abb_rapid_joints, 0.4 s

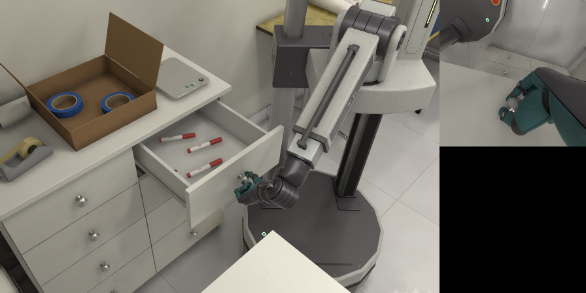R joints 34 56 39 -46 -82 -34, 239 -334 52, -90 -43 -8, 18 -18 -97, 0, tips 23 33 120, 22 62 122, 7 32 69, -8 29 64, -17 31 57. Torso joints 682. Camera 1121 -397 1025, -73 -1 -69, -2 100 1
MoveAbsJ [34.1,56.3,39.2,-46.4,-81.6,-34.3], vmax, fine, tool0;
g_MoveTo 0.0;
Set_thumb [23.5,33.2,120.3];
Set_index [21.5,61.9,121.9];
Set_middle [6.6,32.2,69.4];
Set_ring [-8.0,28.6,64.5];
Set_little [-17.1,31.4,56.7];
Set_torso [681.6];

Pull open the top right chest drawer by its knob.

MoveAbsJ [29.7,57.5,51.1,-44.0,-84.9,-32.2], vmax, fine, tool0;
Set_thumb [18.9,57.3,108.4];
Set_index [20.1,38.3,112.9];
Set_middle [6.6,32.3,69.4];
Set_ring [-8.2,28.7,63.3];
Set_little [-16.6,31.0,58.0];
